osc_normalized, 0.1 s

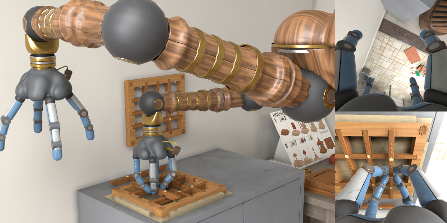R 646 114 46, -4 1 -100, 79 61 -2, 19, tips 0 -20 178, 19 1 178, 1 19 178, -19 -1 178. L 627 535 305, 7 -2 -100, -42 -91 -1, 195, tips 0 110 179, 110 0 179, 0 -110 179, -110 0 179. Base. Camera -326 1216 600, 62 -75 -20, -77 -63 -2

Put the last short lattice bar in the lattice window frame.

[-0.001, 0.001, -0.006, 0.000, 0.000, 0.000, 0.96, 0.000, 0.000, 0.000, 0.000, 0.000, 0.000, 0.000, 0.000, 0.000, 0.000, 0.000, 0.000, 0.000, 0.000, 0.000, 0.000, 0.000, 0.000, -1.00, 0.000, 0.000, 0.000, 0.000, 0.000, 0.000, 0.000, 0.000, 0.000, 0.000, 0.000, 0.000, 0.000, 0.000, 0.000]
